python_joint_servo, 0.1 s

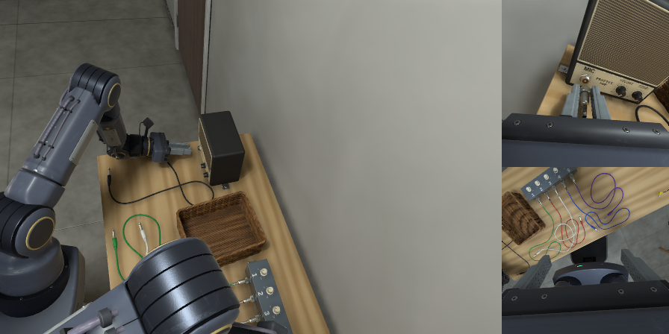R joints -40 37 3 42 -18 114 37, 446 2 1285, 0 0 -100, 0 -100 0, 110. L joints 75 54 -11 95 117 74 29, 316 658 819, 91 32 -27, 39 -88 26, 17. Torso joints 534. Base. Camera 463 -68 1791, 7 58 -81, 98 9 15
right.servo_j([-0.695, 0.646, 0.053, 0.736, -0.315, 1.984, 0.646])
right.gripper.move(0.110)
left.servo_j([1.308, 0.934, -0.198, 1.663, 2.044, 1.289, 0.508])
left.gripper.move(0.017)
torso.move(0.534)
base.move(0.000, 0.000, 0.000)

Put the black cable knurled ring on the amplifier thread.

right.servo_j([-0.694, 0.647, 0.053, 0.735, -0.315, 1.985, 0.645])
left.servo_j([1.288, 0.940, -0.188, 1.634, 2.057, 1.260, 0.523])
left.gripper.move(0.009)
